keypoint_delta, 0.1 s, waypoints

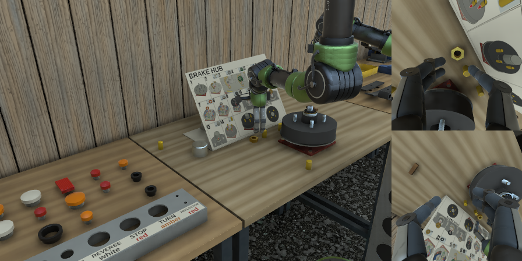R 453 415 1313, 0 100 0, -2 0 -100, 59, tips 0 -39 145, 12 38 146, -12 37 146. L 208 553 1196, 1 100 0, 2 0 100, 43, tips 0 30 146, 12 -29 147, -12 -29 147. Base. Camera 618, -2 43 90, 100 5 0

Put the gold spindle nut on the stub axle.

R500500500498501505499501496t500500500i500500500m500500500 L489516502494499496504499505t500500500i500500500m500500500 B500500500
